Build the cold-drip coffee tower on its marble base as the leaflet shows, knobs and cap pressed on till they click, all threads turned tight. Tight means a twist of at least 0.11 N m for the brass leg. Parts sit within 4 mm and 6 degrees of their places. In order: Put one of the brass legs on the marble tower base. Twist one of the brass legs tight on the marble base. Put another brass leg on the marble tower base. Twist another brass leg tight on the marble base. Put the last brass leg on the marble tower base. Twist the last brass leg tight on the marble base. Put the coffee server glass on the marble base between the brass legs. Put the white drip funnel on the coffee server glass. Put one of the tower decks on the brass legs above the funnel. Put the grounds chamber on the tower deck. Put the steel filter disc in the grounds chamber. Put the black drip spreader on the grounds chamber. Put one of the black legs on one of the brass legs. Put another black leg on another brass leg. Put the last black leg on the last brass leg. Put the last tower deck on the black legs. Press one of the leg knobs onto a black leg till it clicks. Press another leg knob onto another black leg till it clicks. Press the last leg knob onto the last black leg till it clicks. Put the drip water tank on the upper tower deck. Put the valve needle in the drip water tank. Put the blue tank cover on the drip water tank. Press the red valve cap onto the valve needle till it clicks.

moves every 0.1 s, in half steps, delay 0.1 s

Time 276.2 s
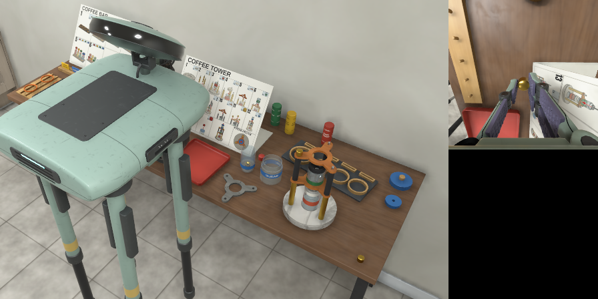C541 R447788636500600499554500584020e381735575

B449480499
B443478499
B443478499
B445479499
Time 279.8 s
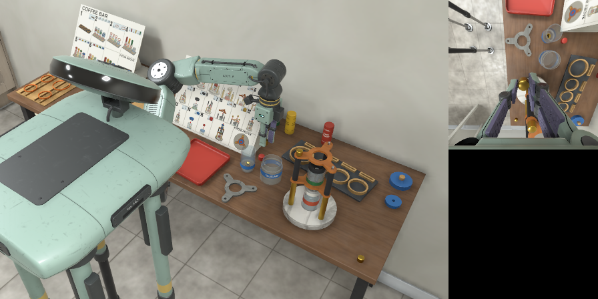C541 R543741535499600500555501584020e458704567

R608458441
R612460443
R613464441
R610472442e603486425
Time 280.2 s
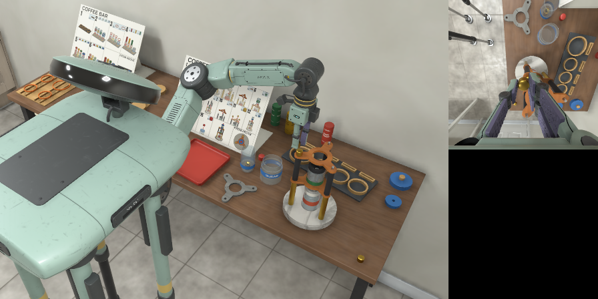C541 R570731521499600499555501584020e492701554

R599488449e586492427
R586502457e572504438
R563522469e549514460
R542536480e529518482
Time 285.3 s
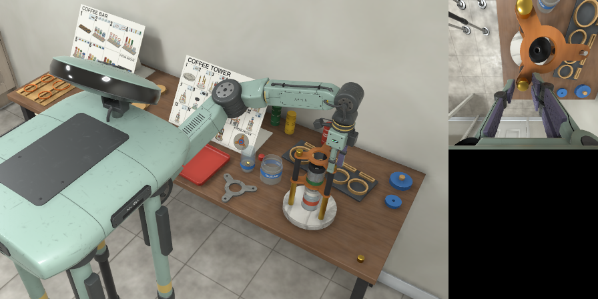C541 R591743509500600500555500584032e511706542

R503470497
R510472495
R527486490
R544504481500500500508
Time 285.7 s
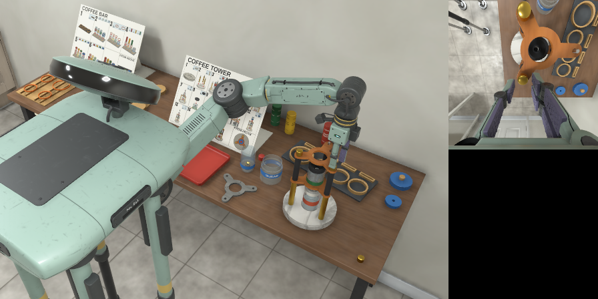C541 R593737509501600500555500584032e513705537

R564524473e551516441
R577538465e558522427
R575546453e558528420
R567552440e553534419
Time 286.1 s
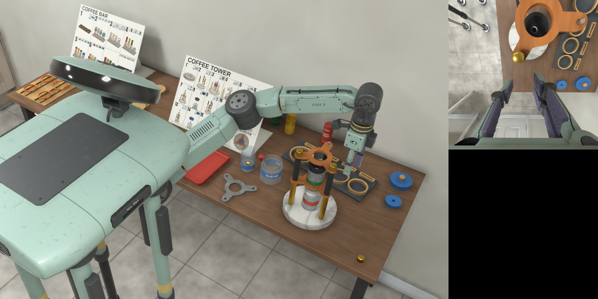C541 R607742502500600500555501584040e525710522

R552552427e542532425
R536552419e530528443
R518552422e519524468
R507558429e513524485
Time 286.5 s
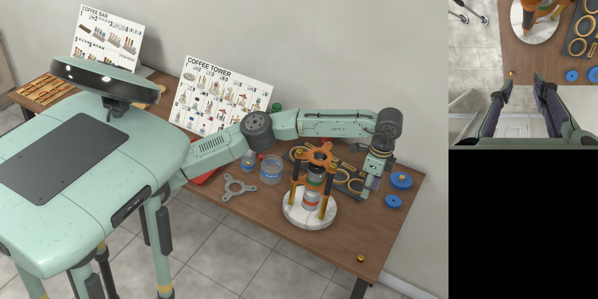C541 R617753486500600500555500584040e533716509

R503574442e510530501
R501588454e509538510
R501598466e510544514
R501602477e508546515
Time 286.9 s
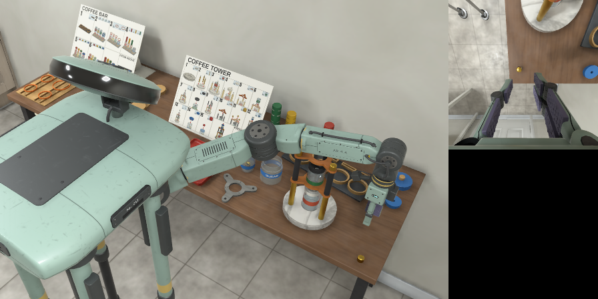C541 R617770474500600500555499584040e535724510

R501598485e505546516
R501594490e504544512
R500578494e503536509
R501564498e505530504
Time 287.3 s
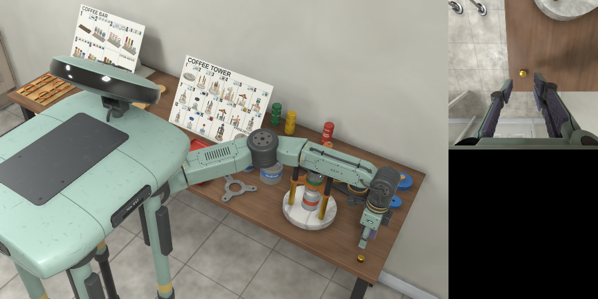C541 R617791472500600500555500584040e536733512

R500544500e503520503
R501526498
R500514500
R500508500
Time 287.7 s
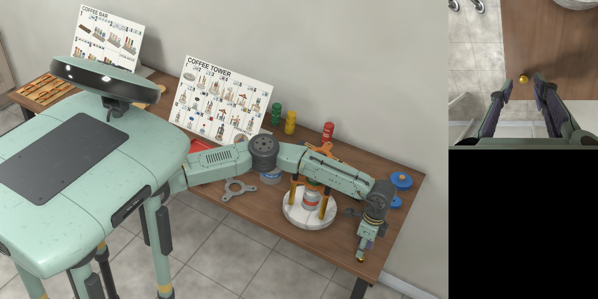C541 R617799471500600500555500584040e537736512

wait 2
R500500500
hold
R500502500
R503508499
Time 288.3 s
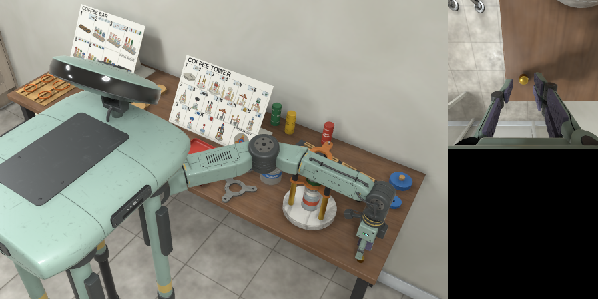C541 R617800471501600500555500584040e537737512

R505516497
R505528497
R505536497
R503530499
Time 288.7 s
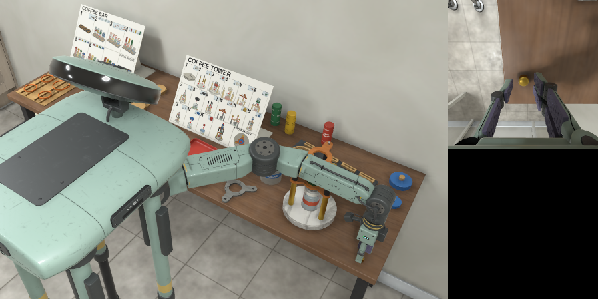C541 R618806471500600500555500584040e537740511

R502520501500500500469
R500510500
R500506500
hold
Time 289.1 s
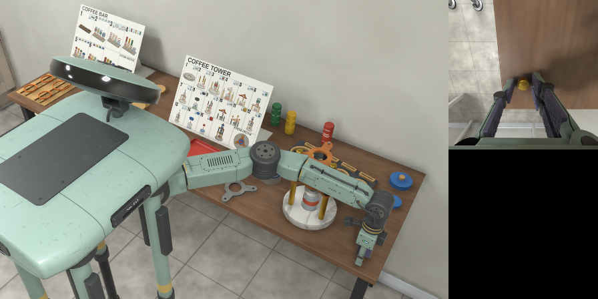C541 R619809471500600500555500584026e537742511

hold
hold
R500486500
R500472500
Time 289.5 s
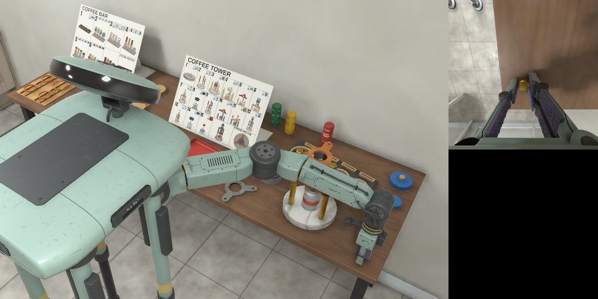C541 R619808471500600500555500584020e537741511

R500464500
R500466500e499476497
R500478500
hold
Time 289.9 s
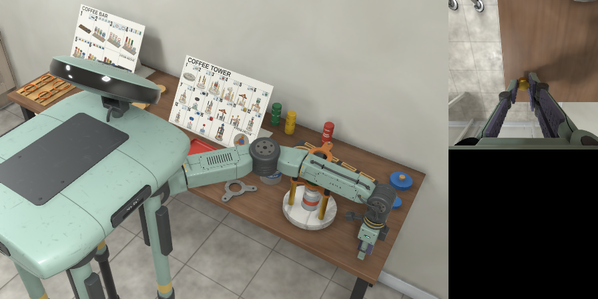C541 R619801471500600500555500584020e537737510

hold
hold
R500488500
R499472502
R499448508
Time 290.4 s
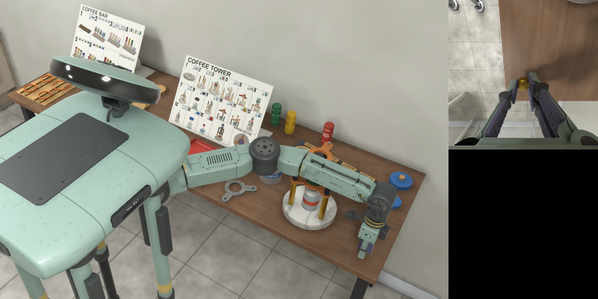C541 R619801471500600500555500584020e537737510

R499430515
R501414530
R502414545e489458509
R503420560e487458513
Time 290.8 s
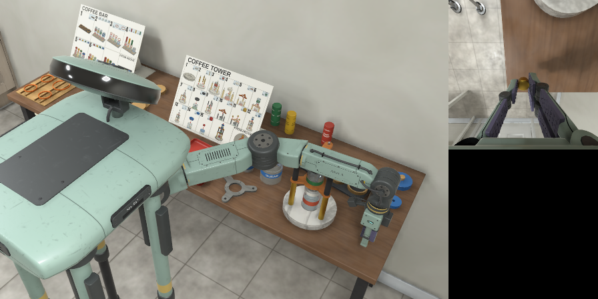C541 R619786474501600500555500584020e536731512

R502428570e487466515
R502434581e485474518
R501442585e488476517
R496444587e484474522
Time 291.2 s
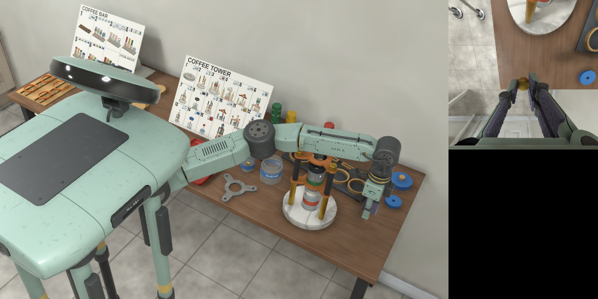C541 R619769491500600500555500584020e533722516

R488444587e480476527
R479444582e477474532
R471444581e472472539
R461444578e465470547
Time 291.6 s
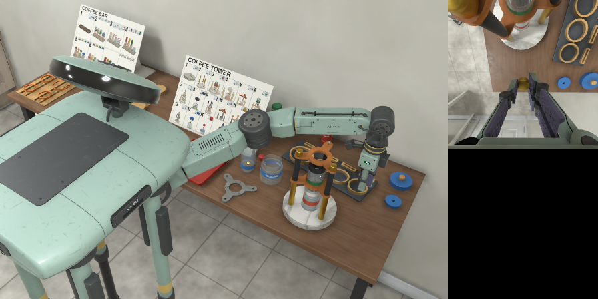C541 R616756510501600500555500584020e528716523

R455446571e462470551
R449444569e455470552
R444446568e451470553
R444452559e452474547
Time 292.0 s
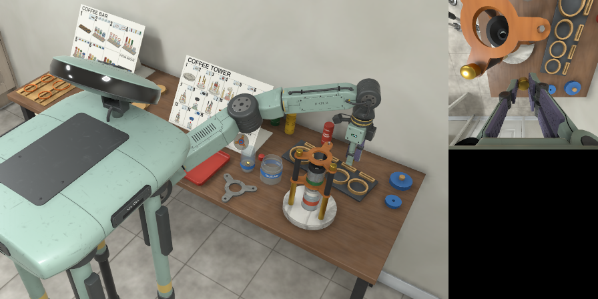C541 R607746524501600500555499584020e521711532

R447456556e455476540
R457468547e462482532
R467484535e471492524
R480498523e482498517
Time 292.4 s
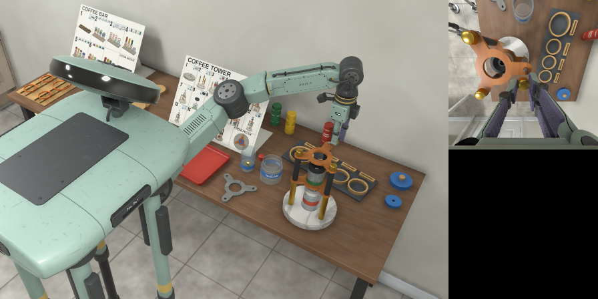C541 R596737536501600500555500584020e511706542

R490506511
R497510503
R499508502
R500504500
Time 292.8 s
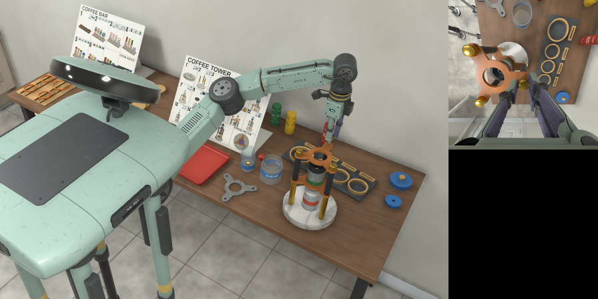C541 R593737539500600500555500584020e508706545

hold
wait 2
R500502500
R501506498
R503508499
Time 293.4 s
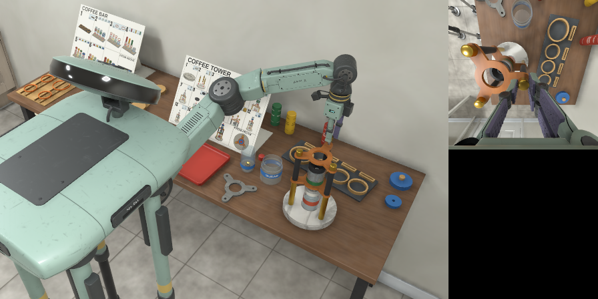C541 R593738539500600500555500584020e508706545

R502508501
R500508500
R500510500
R501510498
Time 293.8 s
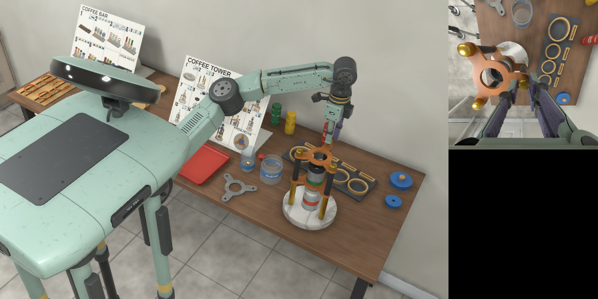C541 R593740539500600500555500584020e508707546

R501510498
R500508500
R500508500
R500508500
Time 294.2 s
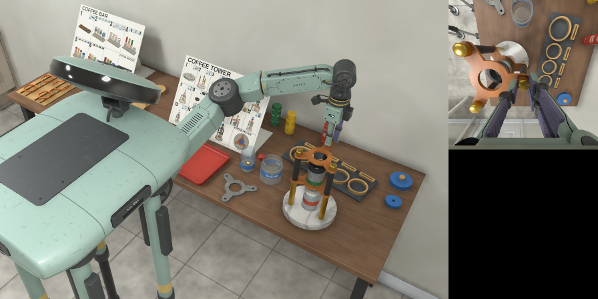C541 R594742538500600500555500584020e508708546

R500510500
R500514500
R500518500
R500520500
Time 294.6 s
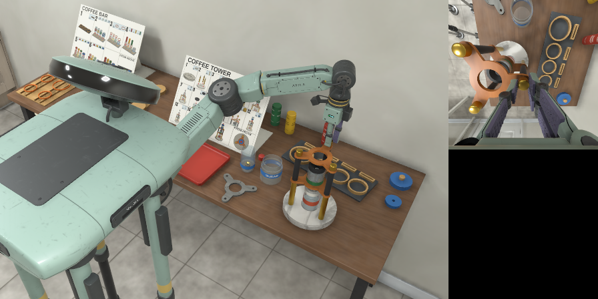C541 R593742538501600500555499584020e507708547

hold
R502516501497500501500
R501514503
R501510503
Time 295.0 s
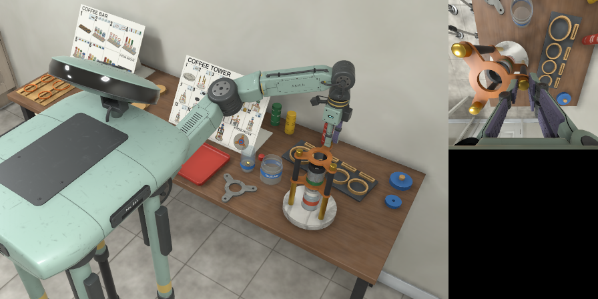C541 R593743538501600500555499584020e507709547

R500506500
R500504500
hold
hold
R500504500500500500512
